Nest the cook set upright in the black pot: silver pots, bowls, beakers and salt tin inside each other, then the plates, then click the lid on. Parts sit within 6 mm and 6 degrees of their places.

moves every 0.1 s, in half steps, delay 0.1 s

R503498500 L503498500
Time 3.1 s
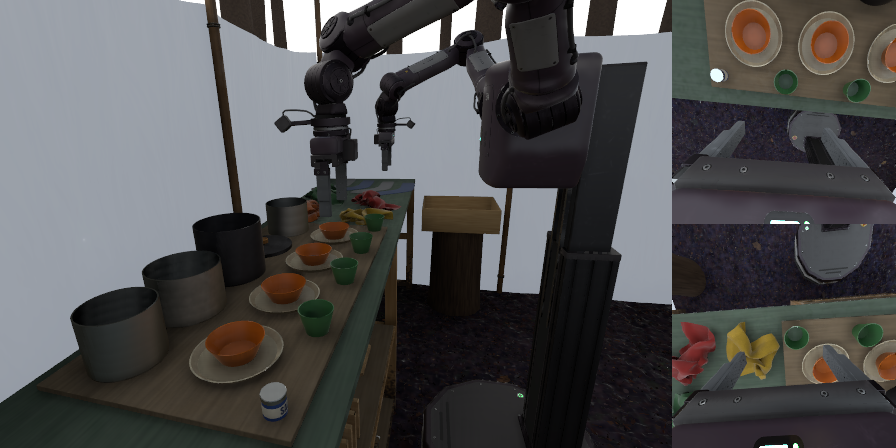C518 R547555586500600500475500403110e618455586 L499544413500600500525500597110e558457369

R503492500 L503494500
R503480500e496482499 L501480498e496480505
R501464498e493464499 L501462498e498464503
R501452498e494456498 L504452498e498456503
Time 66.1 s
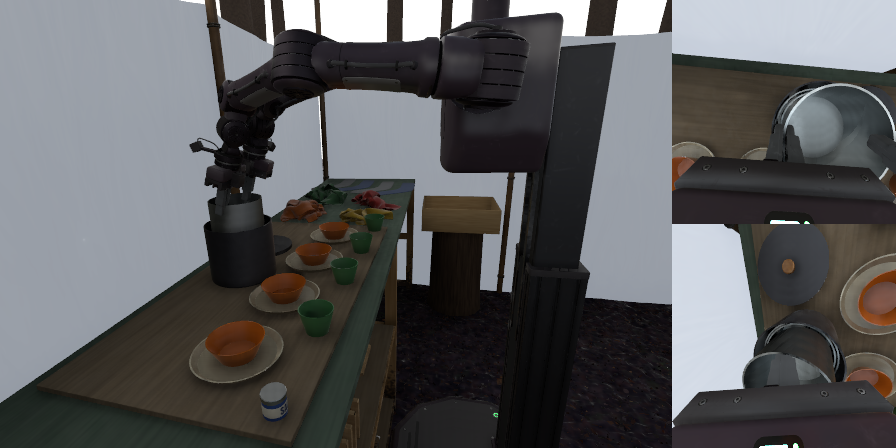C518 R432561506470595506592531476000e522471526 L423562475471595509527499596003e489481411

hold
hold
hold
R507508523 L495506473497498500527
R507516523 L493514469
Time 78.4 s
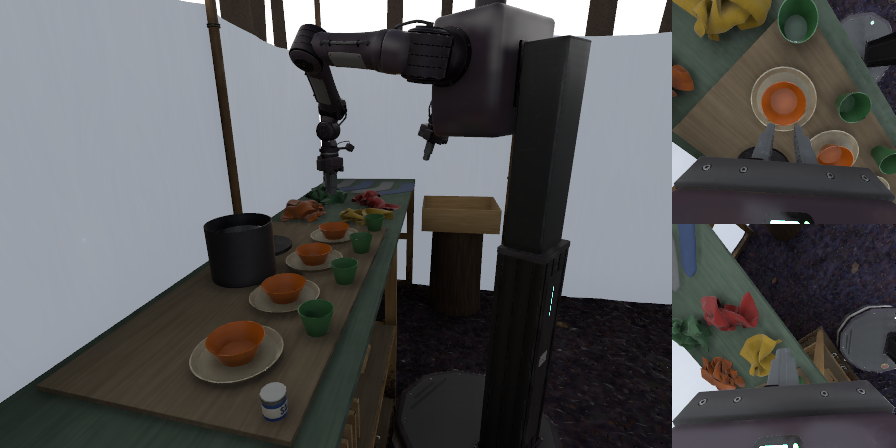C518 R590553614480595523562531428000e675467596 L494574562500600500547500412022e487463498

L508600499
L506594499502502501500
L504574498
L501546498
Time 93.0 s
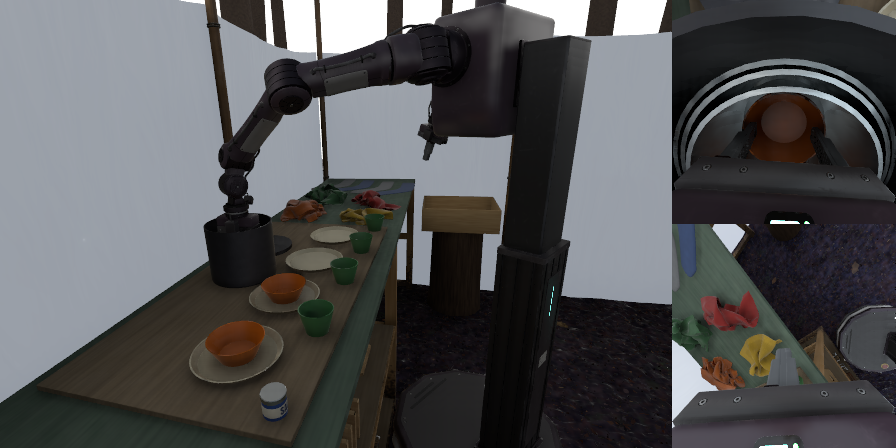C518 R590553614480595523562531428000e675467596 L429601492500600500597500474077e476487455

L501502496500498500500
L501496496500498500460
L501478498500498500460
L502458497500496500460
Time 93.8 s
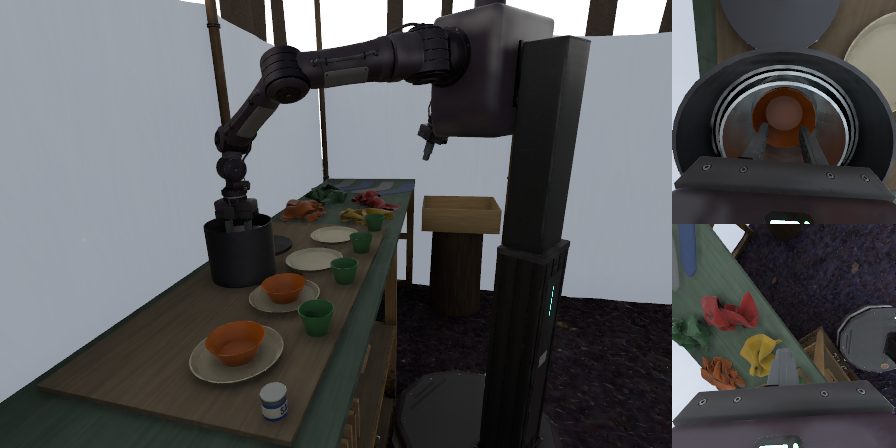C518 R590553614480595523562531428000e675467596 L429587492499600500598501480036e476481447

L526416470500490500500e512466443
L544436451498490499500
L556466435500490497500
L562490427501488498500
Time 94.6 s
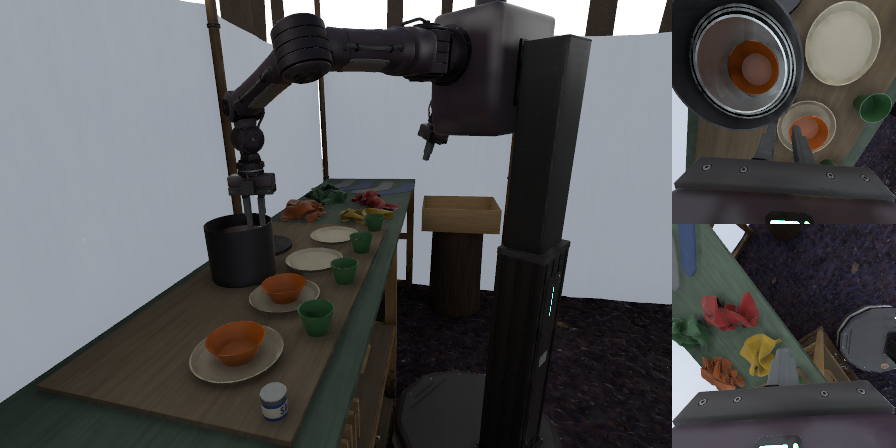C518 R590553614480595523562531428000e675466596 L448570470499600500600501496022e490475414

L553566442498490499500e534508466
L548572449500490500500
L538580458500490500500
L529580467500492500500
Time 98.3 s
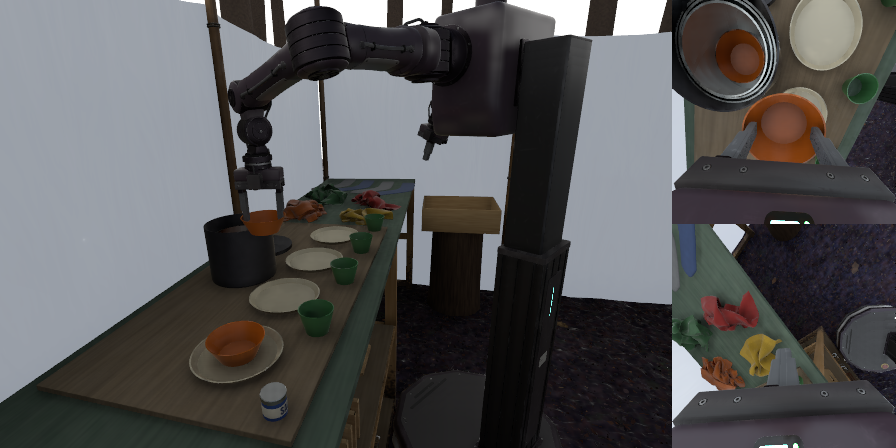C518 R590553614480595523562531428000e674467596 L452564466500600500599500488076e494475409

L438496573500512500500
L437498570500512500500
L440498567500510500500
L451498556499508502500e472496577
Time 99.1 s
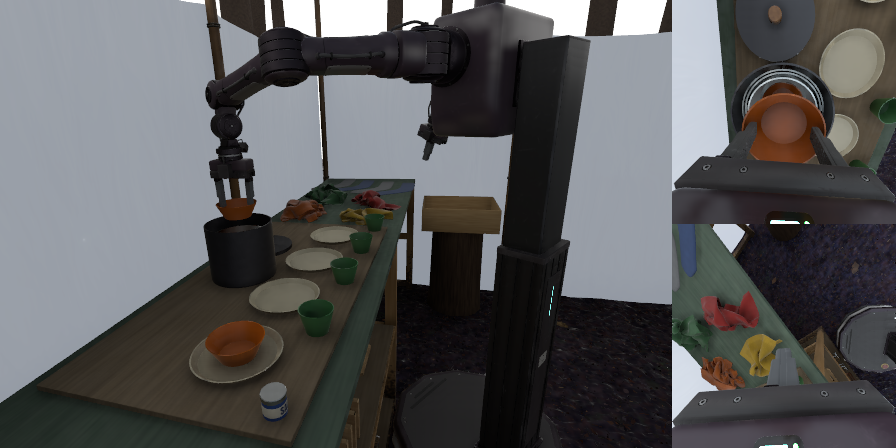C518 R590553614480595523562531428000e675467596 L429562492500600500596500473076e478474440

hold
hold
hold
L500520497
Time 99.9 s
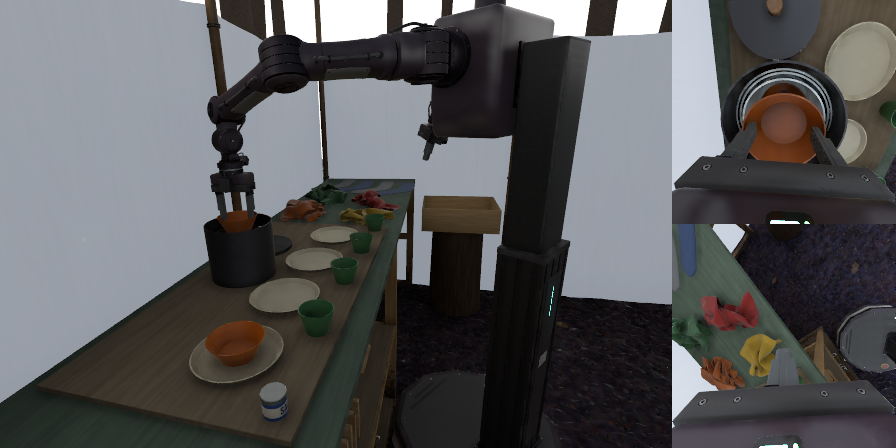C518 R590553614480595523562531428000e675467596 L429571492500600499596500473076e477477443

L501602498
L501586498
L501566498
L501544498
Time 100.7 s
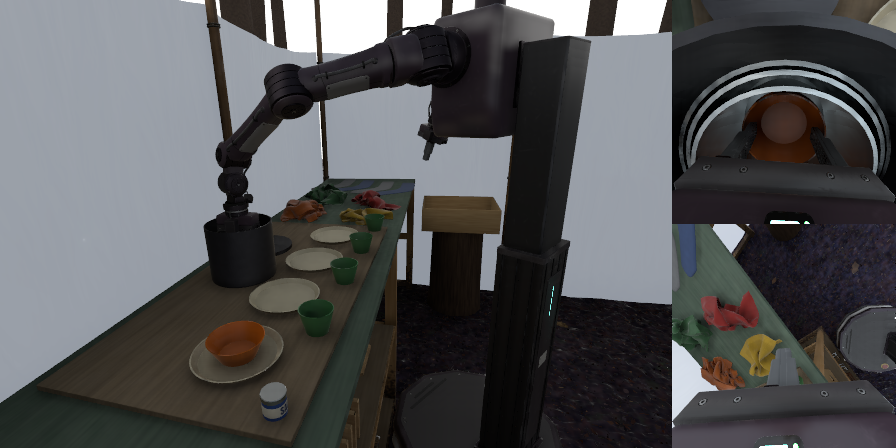C518 R590553614480595523562531428000e675467596 L429600492500600500596500473076e477490453

L501502498500500500490
L500502497500498500490
L501502498500498500490
L502502497
L502502497500498500490
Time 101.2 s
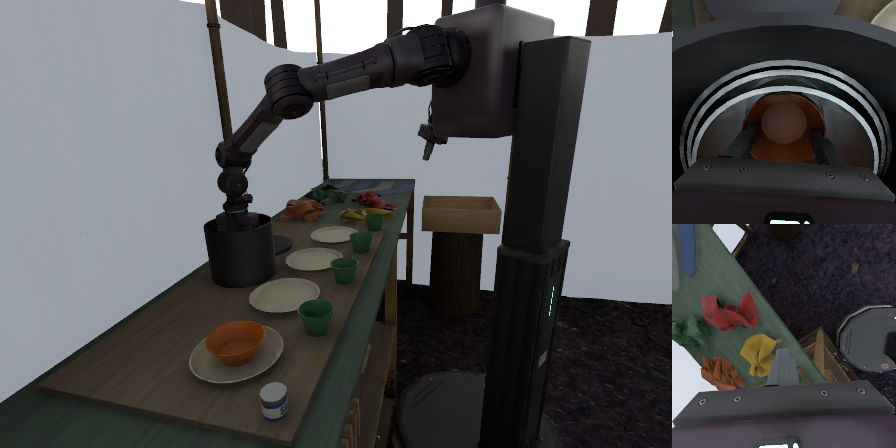C518 R590553614480595523562531428000e675467596 L429600492500600500597500474073e477490453

L500496497500498500460
L501478498500496500460
L502456497500492500460
L501430496500488500500e497464478
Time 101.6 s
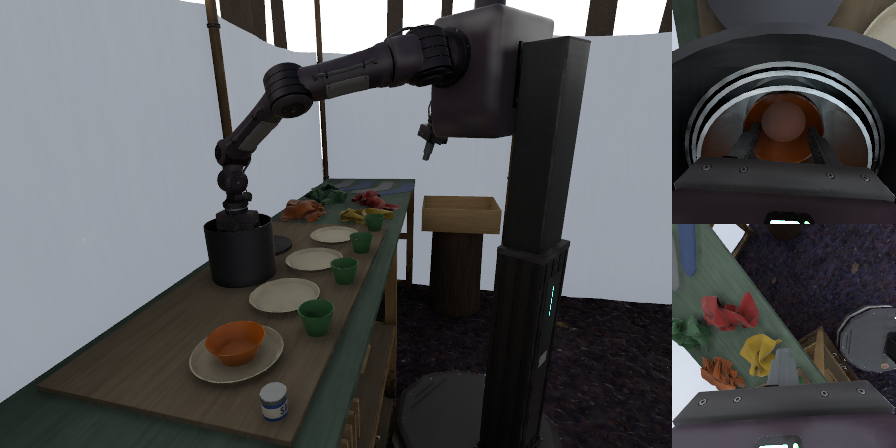C518 R590553614480595523562531428000e675467596 L429597492500600500597500477059e477489452

L500408497500484500470e497458475
L503402492501482498500e503460467
L506406482501482498500
L509422456500482500500
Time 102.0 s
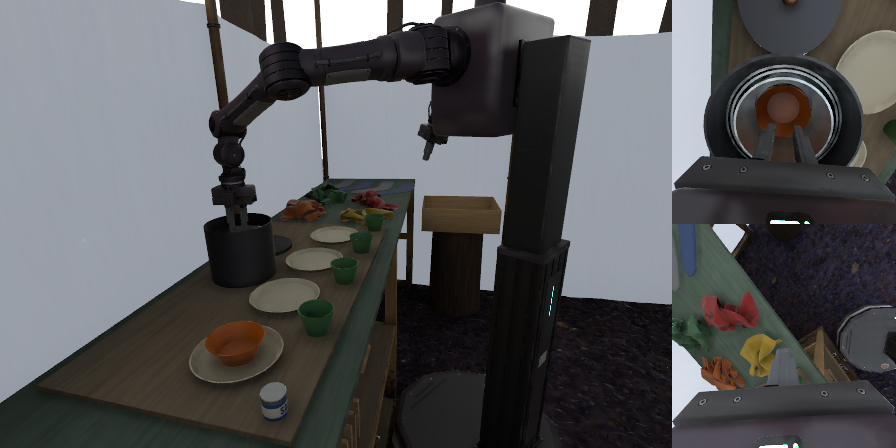C518 R590553614480595523562531428000e675467596 L429577491500600500599500489022e477481444

L514444430500482500500
L519470411500482500500
L522494400500482500500
L522508398500482500500
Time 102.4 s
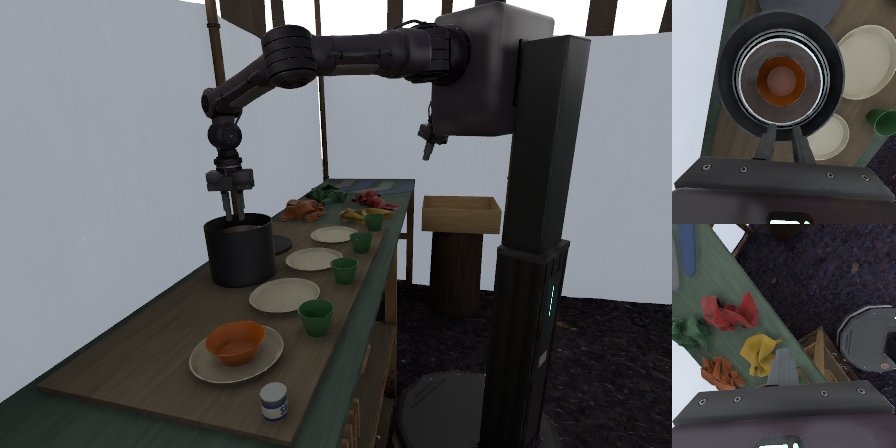C518 R590553614480595523562531428000e675467596 L432567475500600500600500503022e482476428

L522516398501482498500
L523522399500482497500
L521528402500482500500
L521532402500480500500e537500456
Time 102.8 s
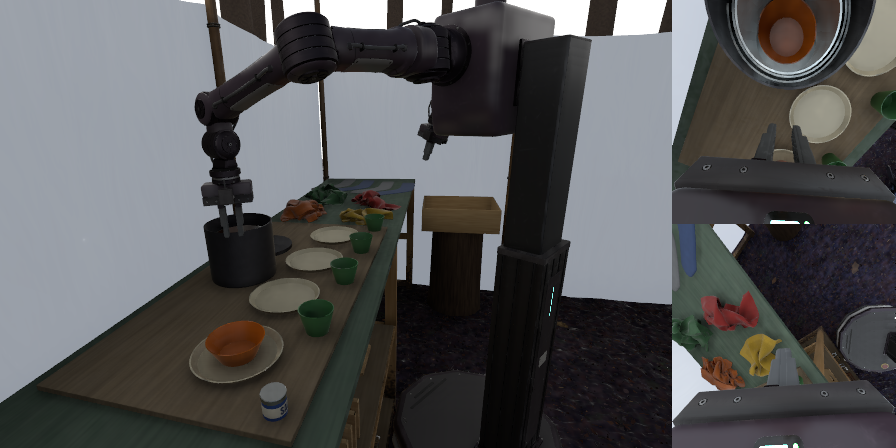C518 R590553614480595523562531428000e675467596 L437571453501600500598499518022e491475413

L522532400500480500500e536500460
L523534403500482500500e533500465
L523534403500482500500e528498471
L521534402499482502500e528498474
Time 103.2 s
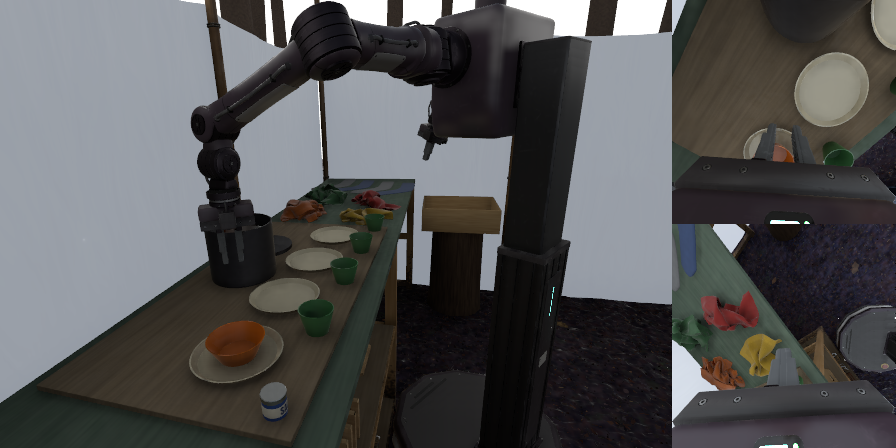C518 R590553614480595523562531428000e675467596 L441579431501600500595499532022e499475404

L520534404500482500500
L521534402500480500500
L521536405500482500500
L520546416500484500500
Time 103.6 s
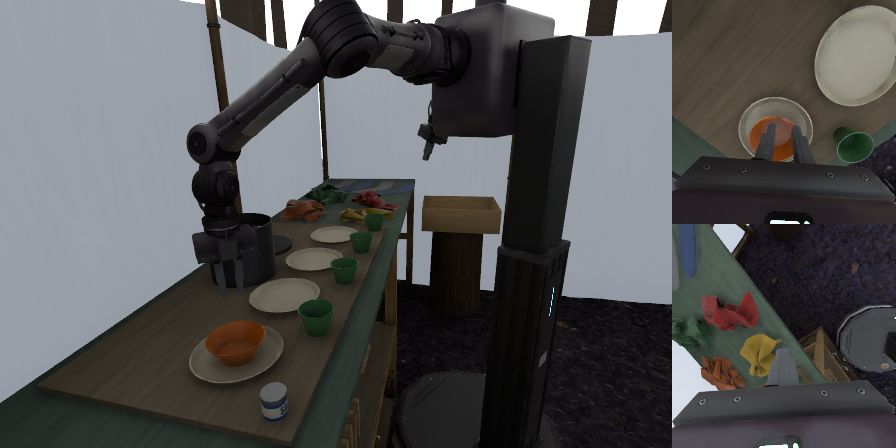C518 R589553614480595523562531428000e675467596 L446587409501600500589499546022e505474399

L516554434499488502500
L510550462499494502500
L504540485
L502522497
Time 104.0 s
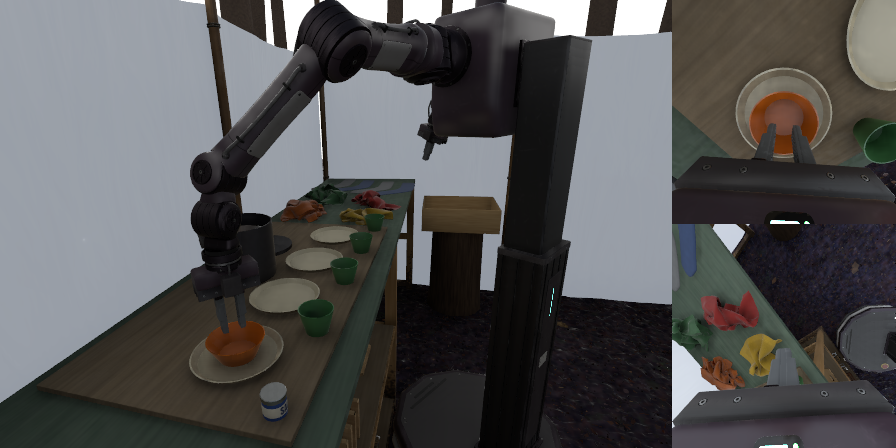C518 R589553614480595523562531428000e675467596 L448599397500600500585500552022e502475401

hold
hold
hold
hold
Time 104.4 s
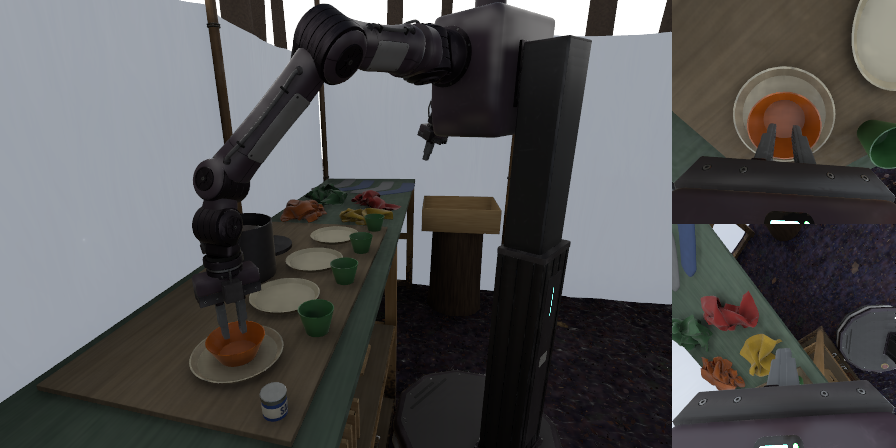C518 R589553614480595523562531428000e675467596 L448600397500600500585500552022e501476403

hold
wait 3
L503510500500500500540
L504520501500500500540
L503518500502500501540e482500514
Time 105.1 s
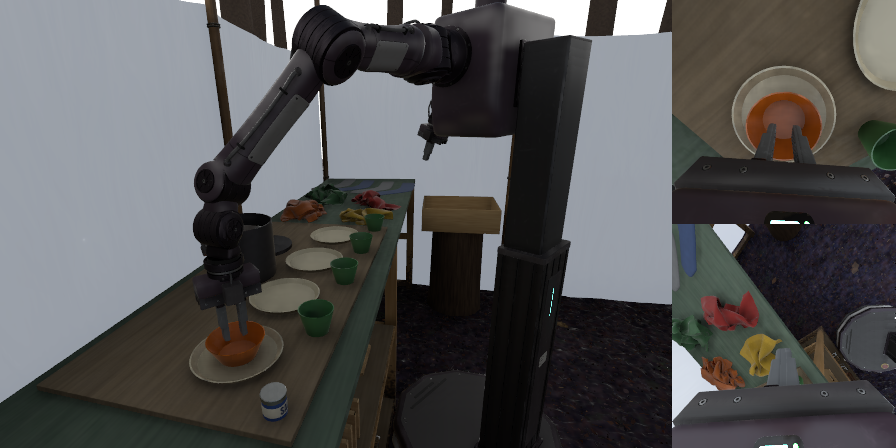C518 R589553614480595523562531428000e675467596 L448602397500600500585500552022e500476403

L503512500502500501540e486498512
L504508498500500500540e491500508
L500504500500502500540e492500507
hold
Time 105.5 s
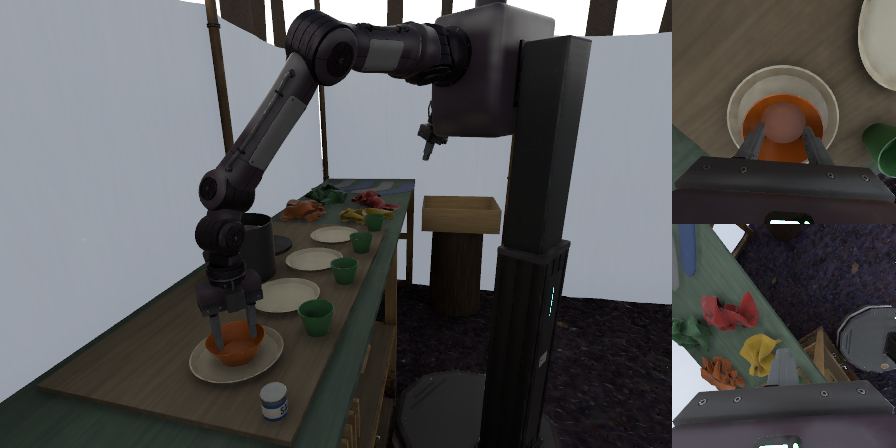C518 R589553614480595523562531428000e675467596 L449605397500600500586500552060e497476406

L501500498500502500500
hold
L503498500500502500500
L502498501500504500500
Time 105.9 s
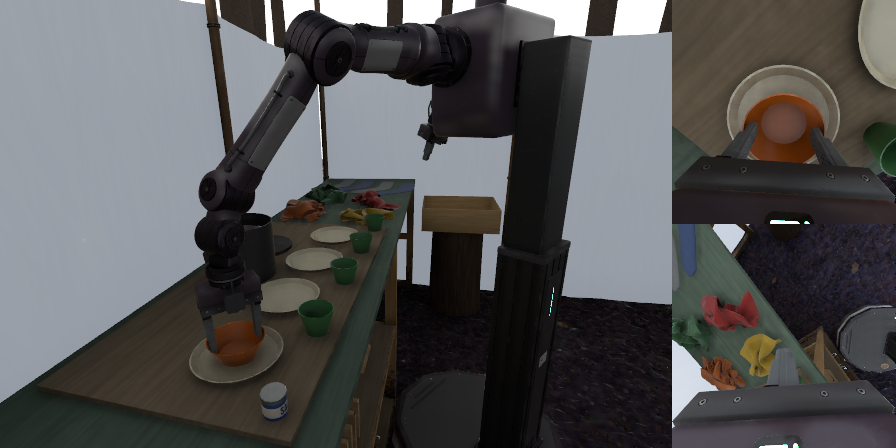C518 R589553614480595523562531428000e675467596 L449605397500600500586500550076e496476406

L500496500
L501478498
L502458504
L500436520500504500500
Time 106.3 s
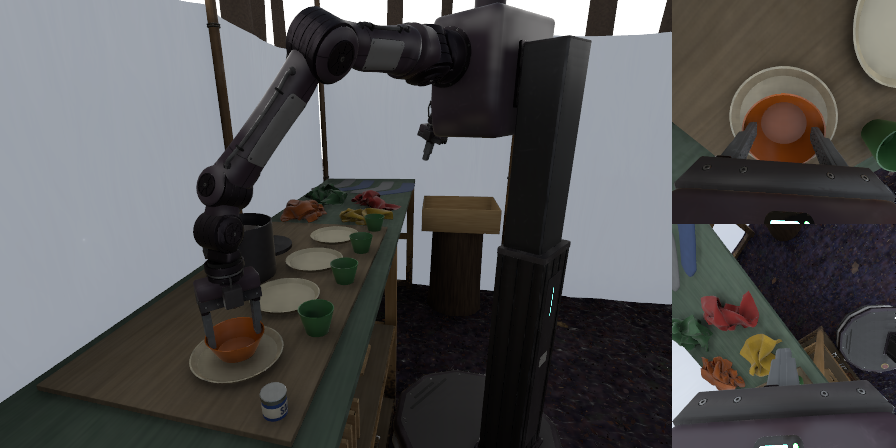C518 R589553614480595523562531428000e675467596 L448602397500600500587500549076e498476405

L495422539500510500500
L489428563500516500500
L484442582500520500500
L481450592500522500500
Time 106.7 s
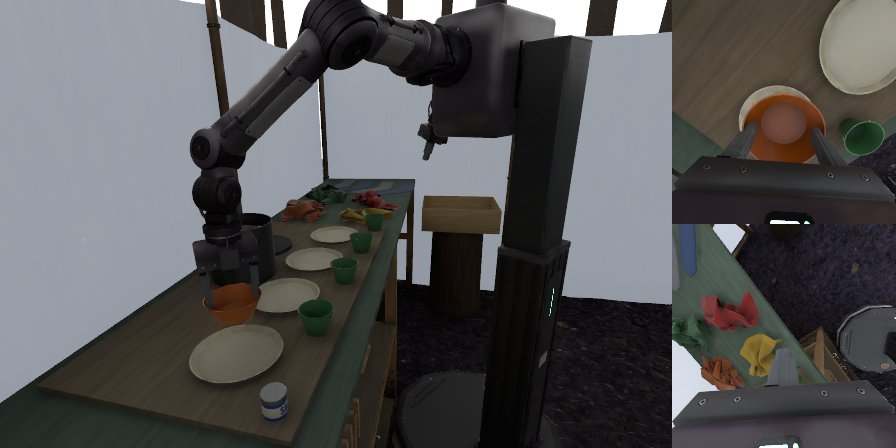C518 R590553614480595523562531428000e674467596 L446587408500600500591500541076e504471399

L483452593500524500500
L484452592500524500500
L482452590500522500500
L482454590500522500500
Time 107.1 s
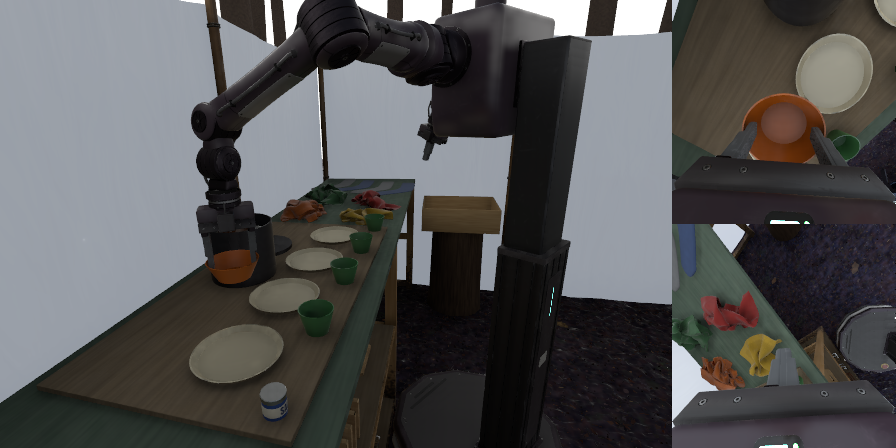C518 R589553614480595523562531428000e675467596 L442576429500600500597500524076e502471401

L482454590501522498500
L483458593501522498500
L482462595502522501500
L482470598502524501500
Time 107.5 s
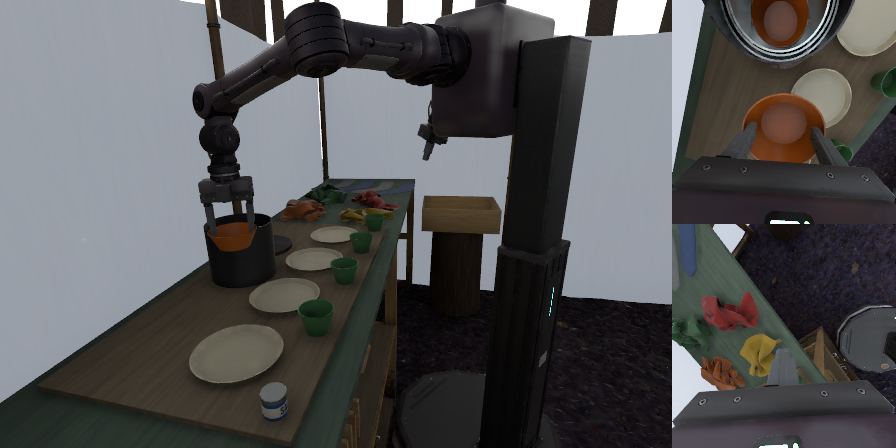C518 R589553614480595523562531428000e675467596 L438566450500600500600500507076e495473408

L481478599500524500500
L479488601500522500500e452516571
L479494601500522500500e454510578
L482496598500522500500e463510580
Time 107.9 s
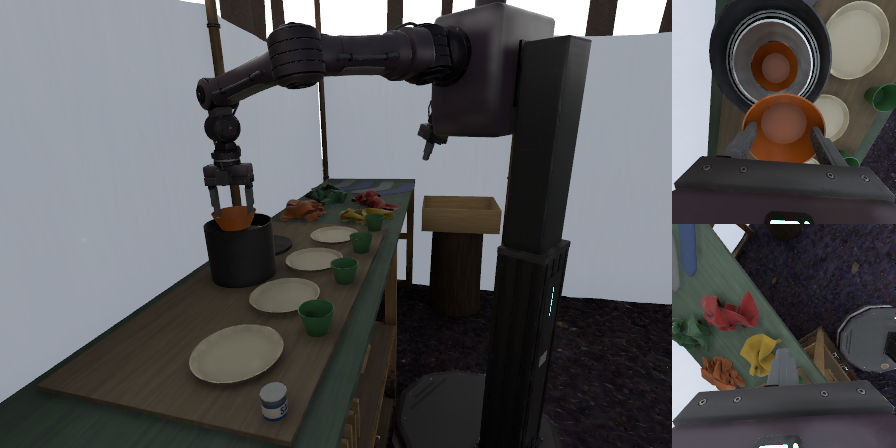C518 R589553614480595523562531428000e675467596 L433562473500600500599500488076e486477421

L482498590500520500500e467504581
L488500570500516500500e474494569
L490496545500510503500e484490546
L495498519
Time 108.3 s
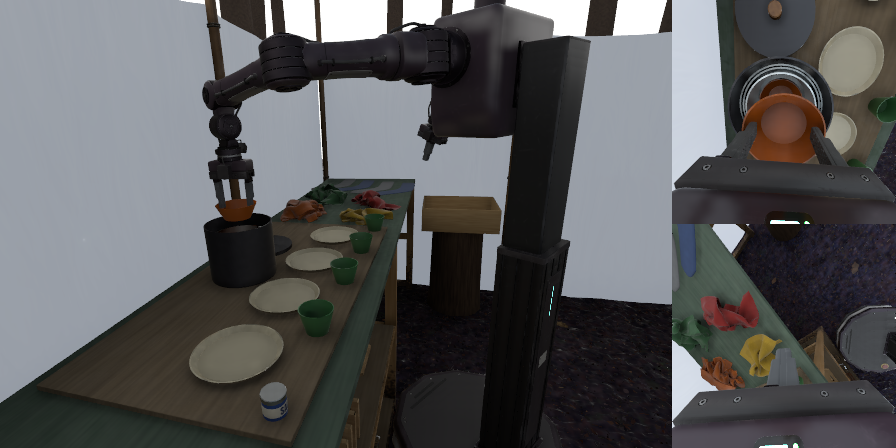C518 R590553614480595523562531428000e675467596 L429562491500600500597500475076e478478438

L500500503
hold
hold
hold
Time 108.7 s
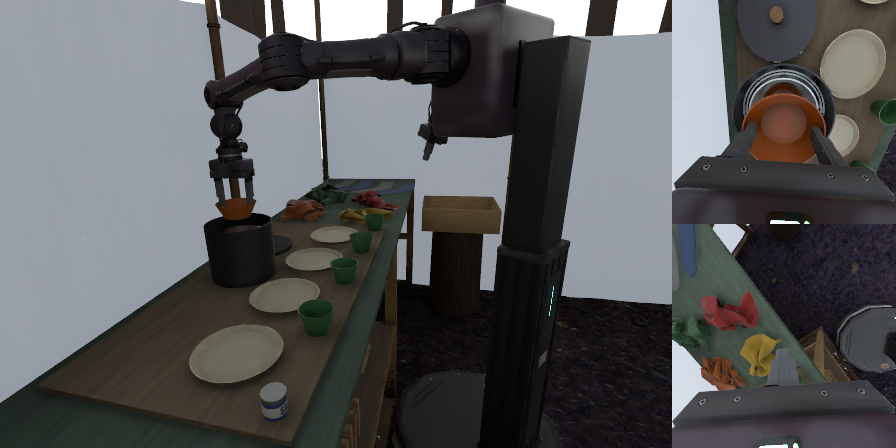C518 R590553614480595523562531428000e675467596 L429562492500600500597500474076e478477440

hold
L501518498501502498500
L501542496e493504515
L501568496
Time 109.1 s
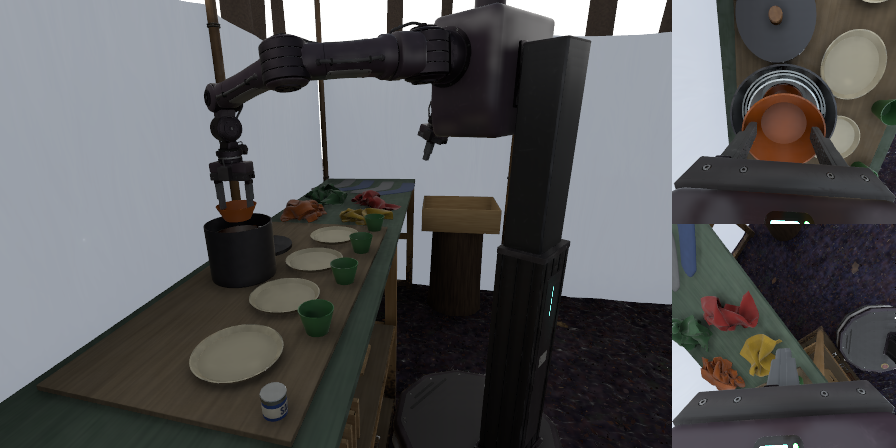C518 R590553614480595523562531428000e675467596 L429564493500600500596500473076e478477440

L501586498500500500500
L500598497
L500596497
L501582498
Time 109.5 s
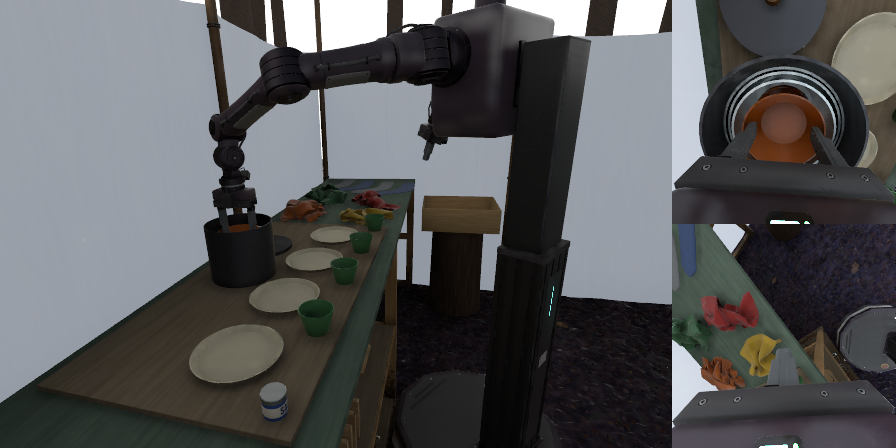C518 R590553614480595523562531428000e675467596 L429582492501600500596499473076e477483446

L501562498
L501540498
L502526497
L502512497
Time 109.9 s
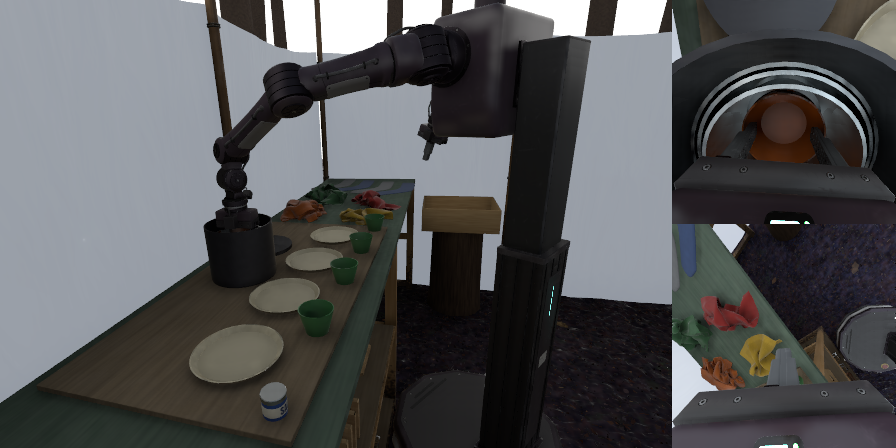C518 R590553614480595523562531428000e675467596 L429598492501600500596499473076e477489451

hold
hold
L501500498500500500490
L501500498500500500490
L501500498500502500490
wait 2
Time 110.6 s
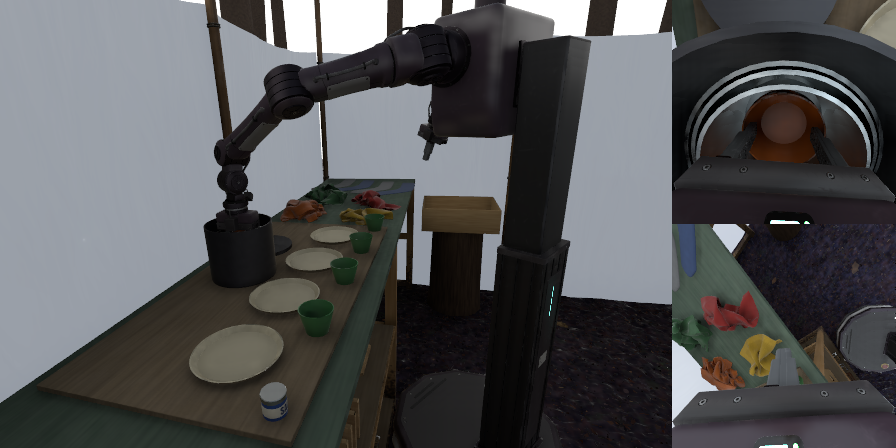C518 R590553614480595523562531428000e675467596 L429599492501600500596499473076e477490451

L501498498500502500460
L501478498500502500460
L500454497500500500460
L500428497
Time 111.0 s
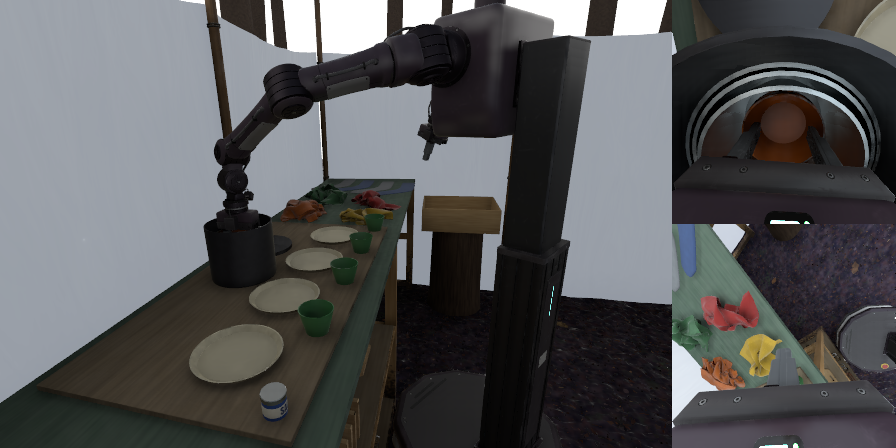C518 R590553614480595523562531428000e675467596 L429597492501600500596499472066e477489451

L502408497500500500460e498458473
L508402496500500500463e501456470
L521408493e506466464
L544428486e511476450
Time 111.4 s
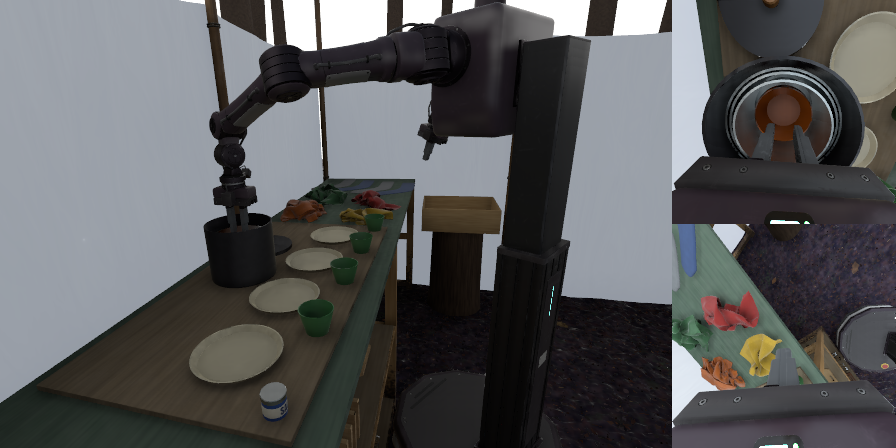C518 R590553614480595523562531428000e675467596 L429578492500600500596500472026e477481443

L569452480e520482439
L589482474
L599504474501502498500
L602522473
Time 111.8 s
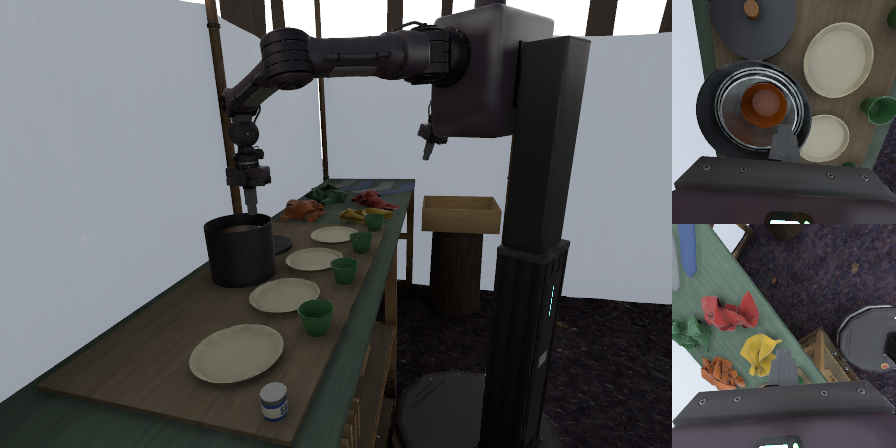C518 R590553614480595523562531428000e675467596 L443567488500600500596500472000e481477429

L602528473
L599534474500500500500
L598538475
L598540475
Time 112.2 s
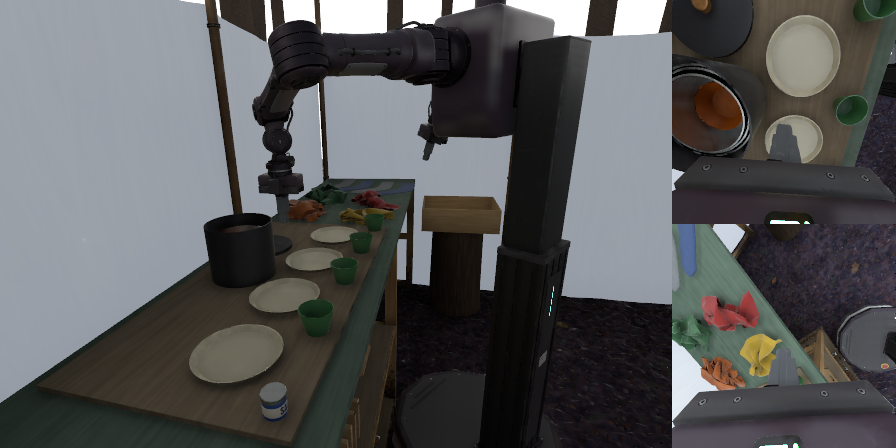C518 R590553614480595523562531428000e675467596 L466573483500600500596500471000e487477418

L597540474
L597540474
L594542474
L584550477
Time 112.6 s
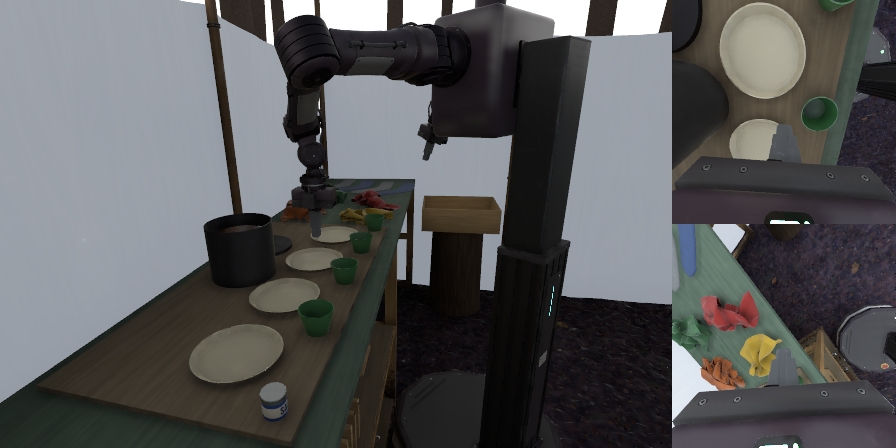C518 R590553614480595523562531428000e675467596 L488582477500600500596500471000e491477413

L569558480
L540554488
L515544494
L505524497
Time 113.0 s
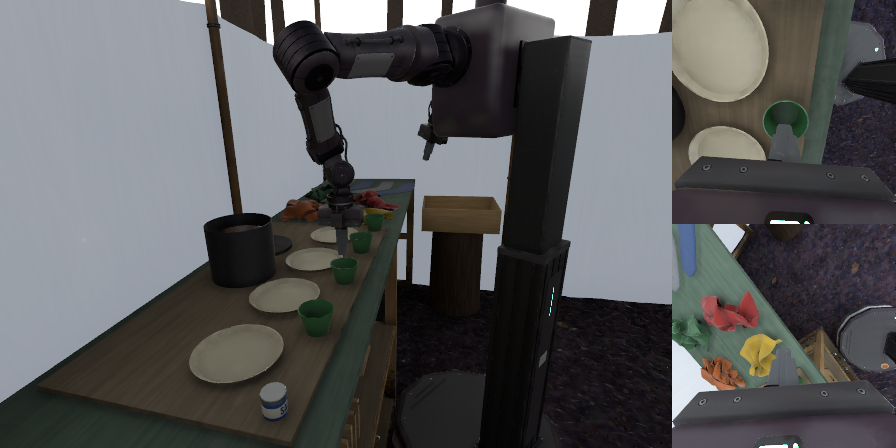C518 R590553614480595523562531428000e675467596 L502594473500600500596500471000e490479415

hold
hold
hold
L498512499500502500540
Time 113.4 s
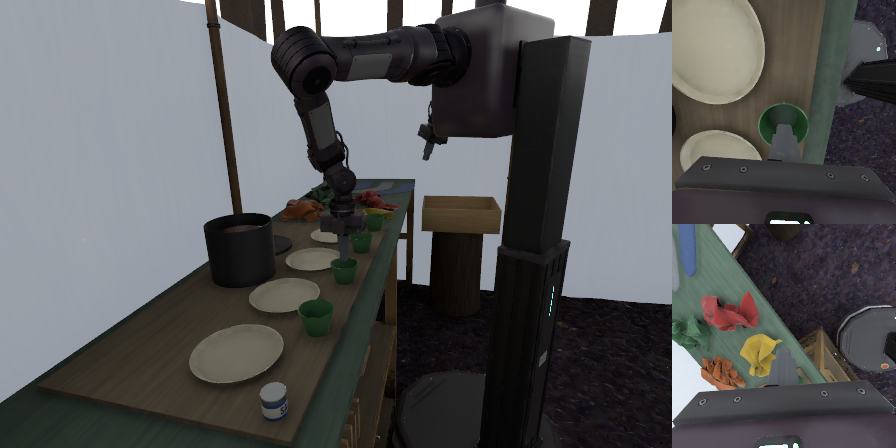C518 R590553614480595523562531428000e675467596 L503597473500600500596500471000e489480416

L498526499500502500540
L501526498500500500540
L501518498502498501540
L501512498502498501534
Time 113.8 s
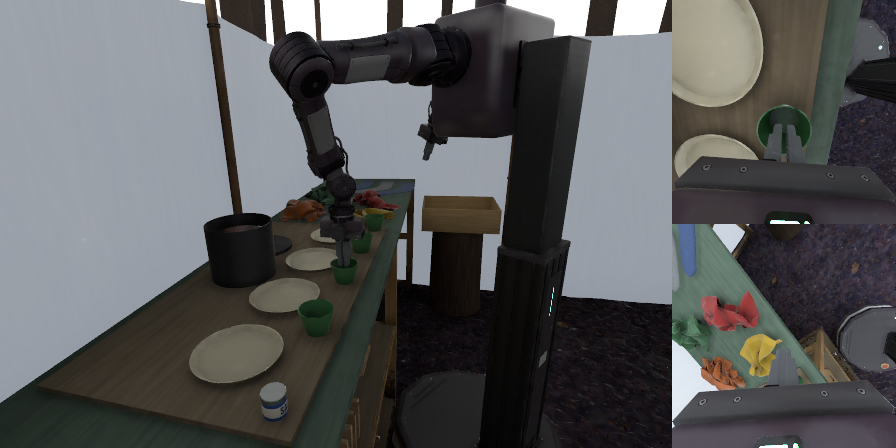C518 R590553614480595523562531428000e675467596 L503602473500600500596500470013e487482418

Le493498512
L500502497500498500500
hold
L501500498500498500500
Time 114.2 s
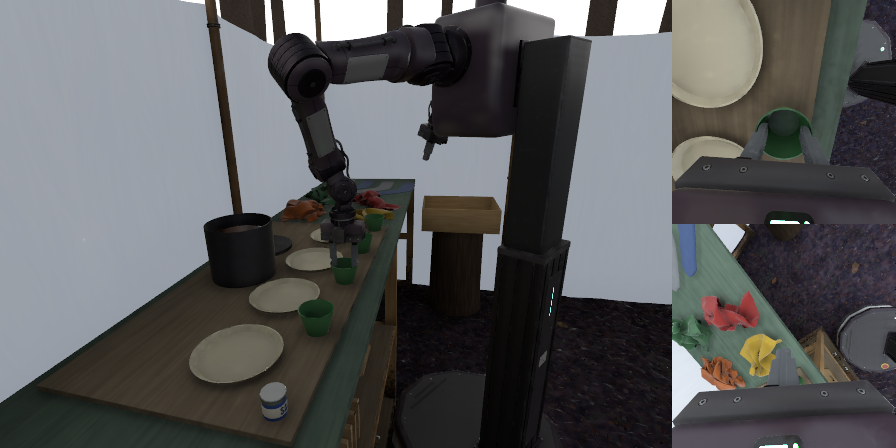C518 R590553614480595523562531428000e675467596 L503603473500600500596500472045e487482420

L501500498500498500500
L501500498500498500500
L501498498500496500500
L501482498
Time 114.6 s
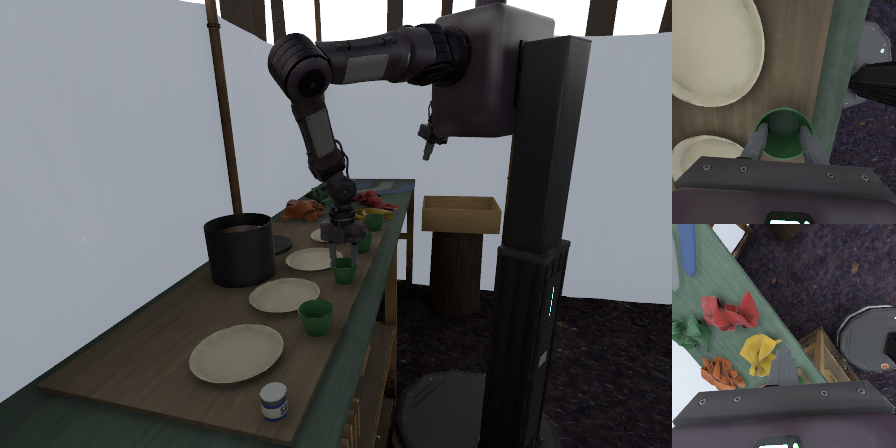C518 R590553614480595523562531428000e675467596 L503603473500600500596500473045e486482420

L498462499
L486438502
L471422505
L451422510
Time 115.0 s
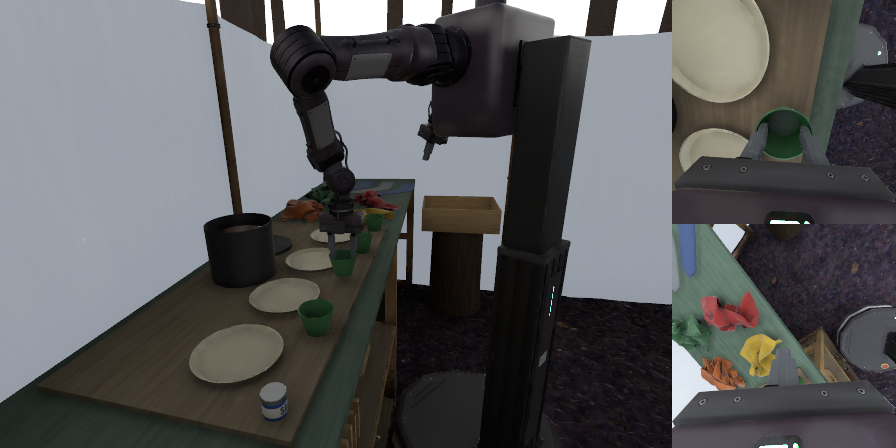C518 R590553614480595523562531428000e675467596 L501595474500600500597500474045e489479415

L436430513
L426436516
L424438519
L424438519
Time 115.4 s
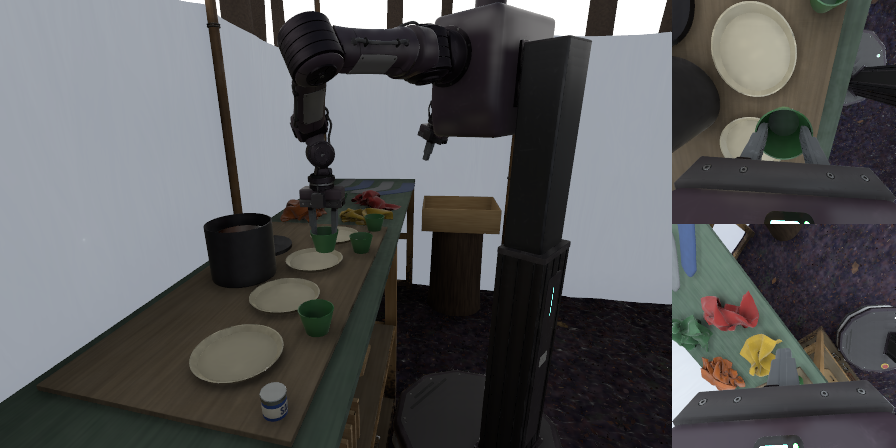C518 R590553614480595523562531428000e675467596 L488579477500600500597500474045e492476411

L424440519500502500500
L420446518
L415454517
L411464519
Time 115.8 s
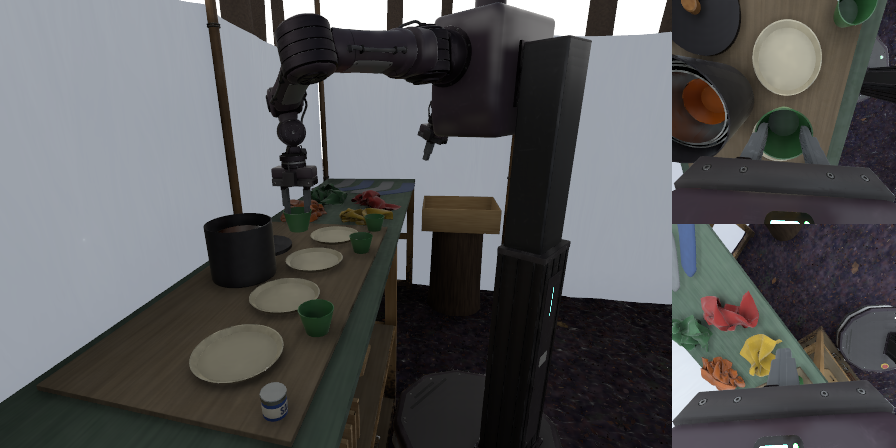C518 R590553614480595523562531428000e675467596 L473567481500600500596500474045e490476414

L409474522
L406486523
L405492524
L409498522e469494565
